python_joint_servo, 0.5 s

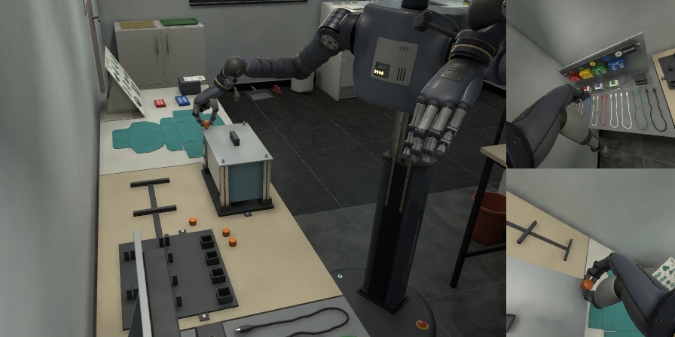R joints -37 44 41 118 33 -73 40, 336 -571 1015, 0 0 -100, 72 -69 0, 15, tips 14 31 124, 24 62 126, 6 60 125, -10 43 56, -22 42 51. L joints 99 58 -72 92 75 -84 33, 599 330 1325, 0 0 -100, -100 0 0, 96, tips 15 12 123, 21 -106 124, 4 -106 125, -13 -107 122, -28 -104 102. Torso joints 850. Base. Camera 1279 595 1638, -63 -62 -48, -70 71 1
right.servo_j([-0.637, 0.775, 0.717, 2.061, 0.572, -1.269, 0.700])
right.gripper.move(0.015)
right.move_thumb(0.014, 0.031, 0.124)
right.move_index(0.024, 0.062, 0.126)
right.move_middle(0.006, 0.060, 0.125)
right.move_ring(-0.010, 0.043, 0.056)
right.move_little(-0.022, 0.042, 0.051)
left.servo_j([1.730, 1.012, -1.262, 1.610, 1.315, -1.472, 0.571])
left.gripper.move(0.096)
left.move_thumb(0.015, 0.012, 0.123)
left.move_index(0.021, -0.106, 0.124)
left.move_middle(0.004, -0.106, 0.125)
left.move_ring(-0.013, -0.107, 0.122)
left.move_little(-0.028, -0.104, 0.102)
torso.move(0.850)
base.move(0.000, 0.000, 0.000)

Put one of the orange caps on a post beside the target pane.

right.servo_j([-0.632, 0.767, 0.698, 2.049, 0.556, -1.251, 0.701])
right.gripper.move(0.000)
right.move_thumb(0.015, 0.044, 0.120)
right.move_index(0.022, 0.054, 0.123)
right.move_middle(0.006, 0.056, 0.123)
right.move_little(-0.021, 0.041, 0.051)
